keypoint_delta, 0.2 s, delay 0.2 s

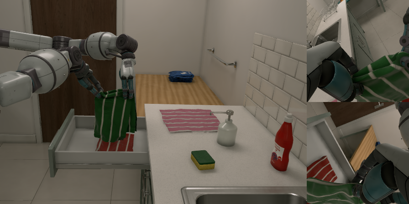R -239 423 1282, 57 82 8, -14 0 99, 0, tips 22 49 151, 29 69 154, 6 69 153. L -107 427 1302, 4 100 1, -21 0 98, 1, tips 22 -49 151, 30 -70 154, 6 -70 153. Base. Camera 1503, 2 33 94, 100 -5 0

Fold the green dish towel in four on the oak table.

R500500500500500495499500504t501506498i500494498m500499499 L500500500501500496499500504t500494498i500505498m500502499 B500500500
